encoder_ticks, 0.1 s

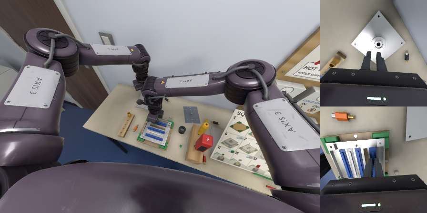R joints 94 -7 -113 80 -67 8 -83, 429 89 56, 0 0 -100, 99 -16 0, 5. L joints 104 22 -127 70 -64 22 -5, 594 191 100, 0 0 -100, 58 -82 0, 14. Torso joints 784. Base. Camera 130 13 635, 58 9 -81, 16 -99 0
3120,1973,758,2960,1284,2136,1101,5,3227,2300,608,2846,1322,2298,1986,14,784,0,0,2048

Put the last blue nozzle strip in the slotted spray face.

3120,1980,757,2967,1285,2133,1101,0,3224,2297,609,2845,1322,2297,1989,14,784,0,0,2048
